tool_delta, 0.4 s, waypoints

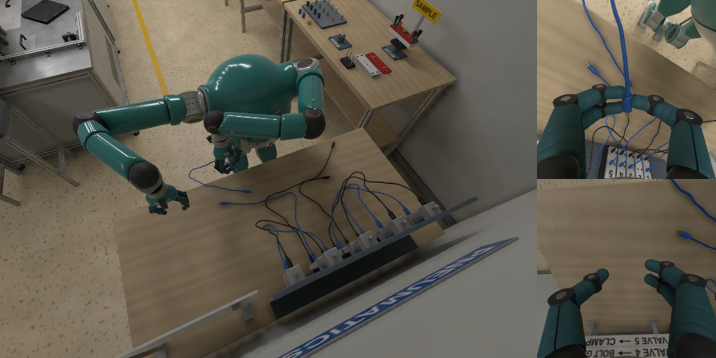R -316 798 305, 0 100 -1, 92 0 40, 50, tips 0 -34 146, 12 33 147, -12 33 147. L -130 816 485, 10 99 -9, 66 0 76, 6, tips 0 13 129, 12 -9 131, -12 -10 131. Base. Camera 974, 2 88 47, 100 -2 0

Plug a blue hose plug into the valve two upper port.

R500500500500500500501t500500500i500500500m500500500 L484477424509498562494t500487492i500512493m500513493 B500500500
